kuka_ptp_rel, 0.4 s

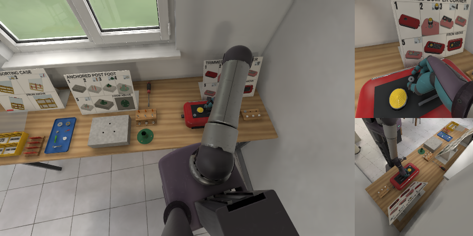R joints 33 74 -8 105 -28 -50 56, 488 -230 87, 40 35 -85, 66 -75 0, 16, tips 15 25 124, 16 67 126, 7 44 71, -10 41 63, -21 40 57. Torso joints 849. Base. Camera 4 134 956, 45 -13 -88, -28 -96 0

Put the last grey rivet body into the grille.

PTP_REL {A1 0.38, A2 -3.34, A3 -0.17, A4 2.16, A5 -0.88, A6 1.05, A7 0.79}
GRIP(15.4)
SET_middle({middle_x 0.0, middle_y -0.1, middle_z 1.5})
SET_ring({ring_x 0.0, ring_y -0.1, ring_z 1.5})
SET_little({little_x 0.0, little_y 0.0, little_z 1.0})
